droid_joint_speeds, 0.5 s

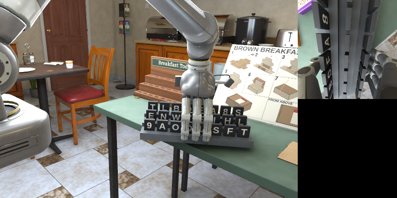R joints -9 37 -45 108 25 58 72, 544 -223 50, 7 5 -100, -82 -56 -9, 130, tips 0 -79 176, 30 74 178, 0 74 178, -30 74 178. Torso joints 654. Base. Camera -73 -571 340, 72 63 -29, 66 -75 1

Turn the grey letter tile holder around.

[-0.16, 0.10, -0.18, -0.02, 0.13, 0.04, 0.62, 0.24, 0.000, 0.000, 0.000, 0.000, 0.000, 0.000, 0.000, 0.000, 0.000, 0.000, 0.000, 0.000, -0.001, 0.000, 0.000, 0.000]
